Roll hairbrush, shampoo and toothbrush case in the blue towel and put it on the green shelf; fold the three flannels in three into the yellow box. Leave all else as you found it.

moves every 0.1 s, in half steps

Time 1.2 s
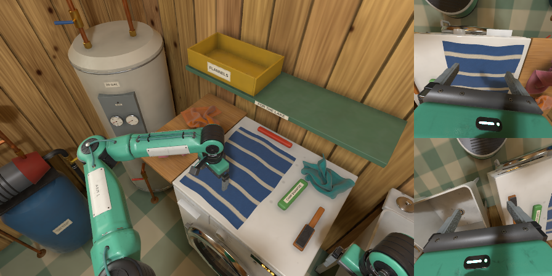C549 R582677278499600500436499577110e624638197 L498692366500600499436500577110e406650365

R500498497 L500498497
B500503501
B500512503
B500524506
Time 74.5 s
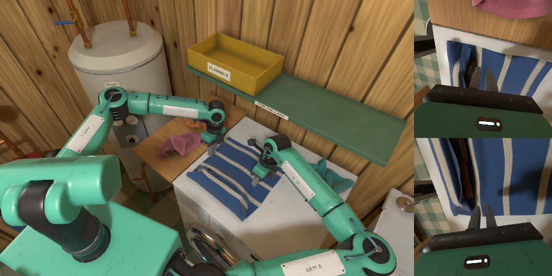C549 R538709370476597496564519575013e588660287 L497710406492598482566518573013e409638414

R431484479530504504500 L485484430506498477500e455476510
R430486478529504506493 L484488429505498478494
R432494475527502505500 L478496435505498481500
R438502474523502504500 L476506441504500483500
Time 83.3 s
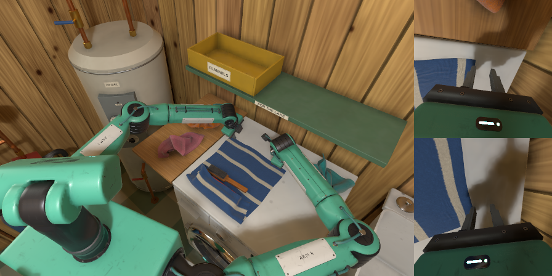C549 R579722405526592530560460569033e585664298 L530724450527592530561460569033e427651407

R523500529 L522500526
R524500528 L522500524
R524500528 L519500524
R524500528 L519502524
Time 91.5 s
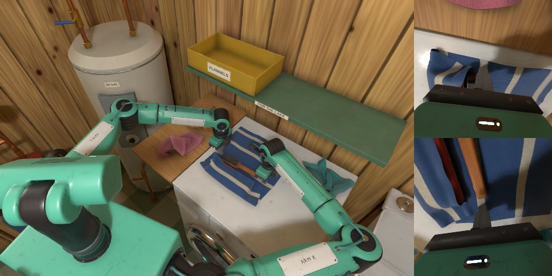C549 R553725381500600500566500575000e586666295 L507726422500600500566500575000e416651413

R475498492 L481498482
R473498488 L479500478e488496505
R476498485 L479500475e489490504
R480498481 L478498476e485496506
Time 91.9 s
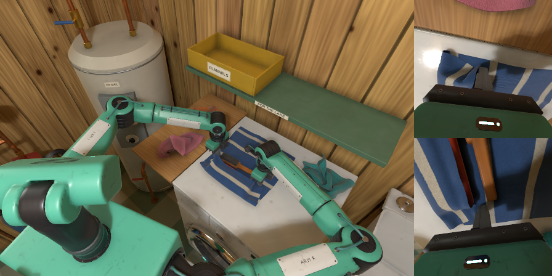C549 R548725378500600500566500575000e586666294 L503726417500600500566500575000e413649414

R479498478 L476498475e485498506
R478498479 L476498475
R479500478 L476500475
R479496478 L478496476
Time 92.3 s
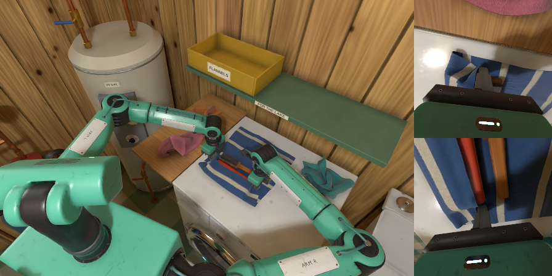C549 R545725374500600500566500575000e587666292 L499726413500600500566500575000e408648416

R478498476 L479498475
R478498476 L478498476
R478498476 L478498476
R478498476 L478498476
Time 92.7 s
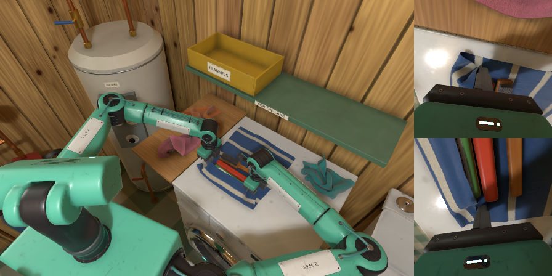C549 R540725369500600500566500575000e587667290 L495726407500600500566500575000e405647417

R478498476 L478498476
R476498475 L478500476
R475498477 L478500476
R475498477 L478498476e490492502
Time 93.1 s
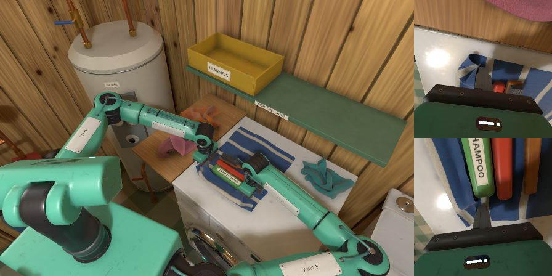C549 R535725364500600501566499575000e587667288 L490726402500600500566500575000e401647418

R478498476 L479498478
R478498476 L481498479
R483498480 L484500484
R489498488 L488500490
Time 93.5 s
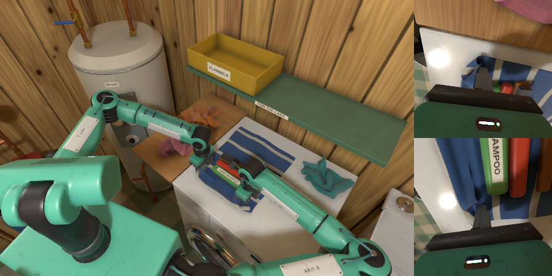C549 R531725359500600500566500575000e588667286 L487726398500600500566500575000e399645418

R494498495
hold
hold
hold
R494498492 L491498495
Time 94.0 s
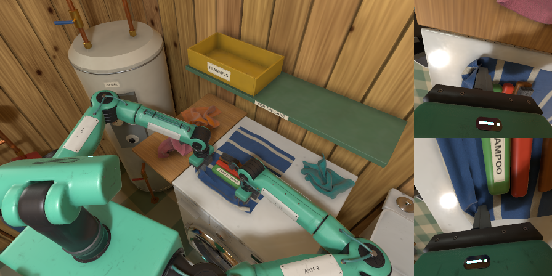C549 R531725359500600500566500575000e588667286 L487726398500600500566500575000e399645418

R489498485 L485498490
R487498479 L479498485
R484496476 L474498484
R482496475 L474498484
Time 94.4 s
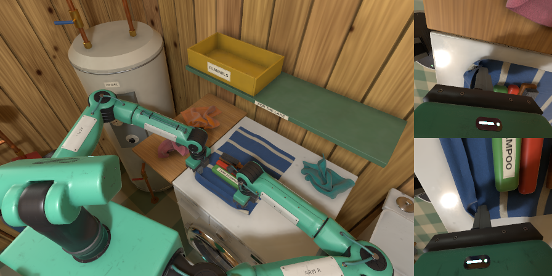C549 R529725355500600500566500575000e588667284 L483726395500600500566500575000e396645419

R484498476499500502500 L474498484
R485498474e502494491 L476498482
R483498473 L476498482
R482498475 L474498481502502501500
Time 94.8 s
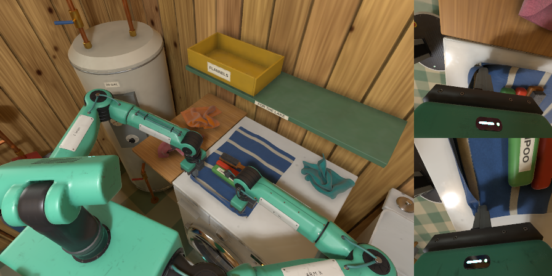C549 R526725349499600500566500575000e588666282 L478726391500600500566500575000e393645419

R482498475 L474498481
R482498475499500502500 L474498481499500502500e489494501
R482498475497500503500 L474498481
R481498473495500503500 L475498480496500502500
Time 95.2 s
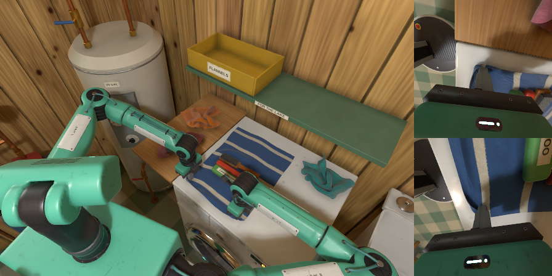C549 R522725344498600499566502575000e589667280 L473726387499600500567501575000e390643419

R481498473495500503500 L475498480
R481498473495500503500 L473500480497500503500
R482496475495500503500 L473500480496500505500
R481496476495500506500 L475498480
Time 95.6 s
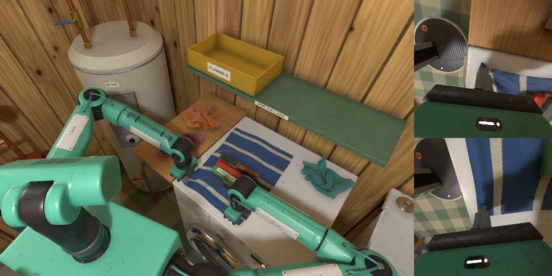C549 R518725338496600495566507575000e589667279 L468726383497600497567504574000e387644420

R481498476495500506500 L477498481497500503500
R485498480 L482498485497500503500
R490498487497500500500 L488498490
R492498494 L492498494
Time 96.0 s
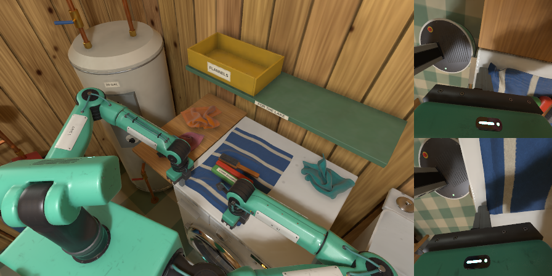C549 R516724334493599492566510574000e589668278 L464726380495600496566506574000e386644420

hold
hold
hold
R503474505504500498500
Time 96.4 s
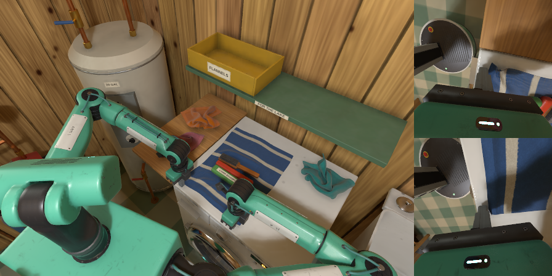C549 R515724334493599492566511574000e589668278 L464726379495600495566507574000e386644420

R509452518507500495511
R515446544507500495500e498474527
R519452571505500494513e497474547
R520462589505500494500
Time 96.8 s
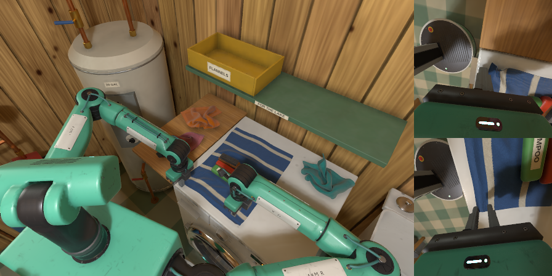C549 R519713346497600497566504575021e589663284 L464726379495600496566506574000e386643420

R516474594504500495509
R514484595505500497500
R516490597505500497504
R519494596504502495500
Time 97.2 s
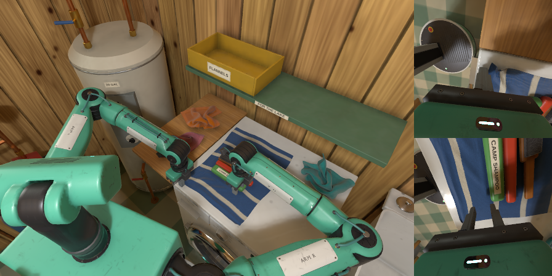C549 R523710365499600499566501575034e585662298 L464726380495600495566507574000e386643420

R521498593503504497504e479494563
R524502593501506498500 Le500498500
R523504594503506500504
R521508593503506500500
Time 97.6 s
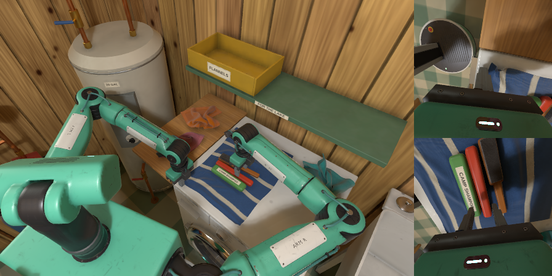C549 R528711388499600500569500572042e581660310 L464726380495600496566506574000e386643420

R519518586500506500500
R511526559
R503530528
R499518507
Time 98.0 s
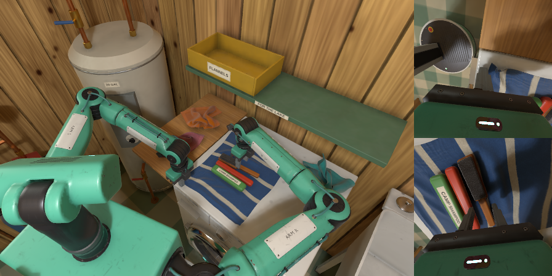C549 R531716400499600499571501570042e576663319 L464726380495600495566507574000e386643420

hold
R500500497
R498500499
hold
L498500499
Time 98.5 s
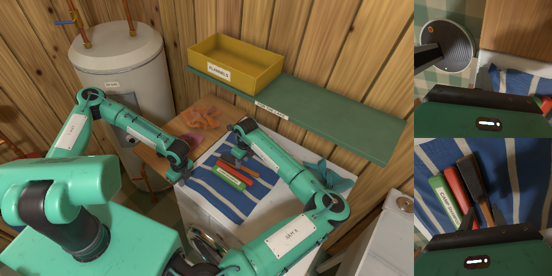C549 R531717400499600500571501571042e576663319 L464726380495600495566506574000e386643420

hold
R498498496
hold
hold
hold
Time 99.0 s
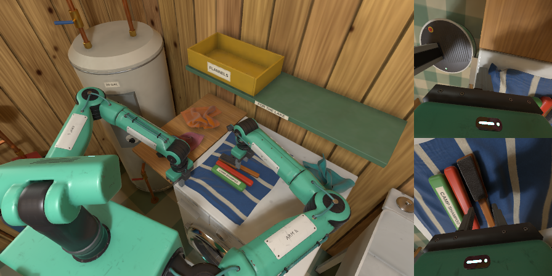C549 R531717399499600500571500571042e576663319 L464726380495600495566507574000e386643420

R500502497501494498500
R501506496501486498500
R501512496500480500500
R503518497498478499496
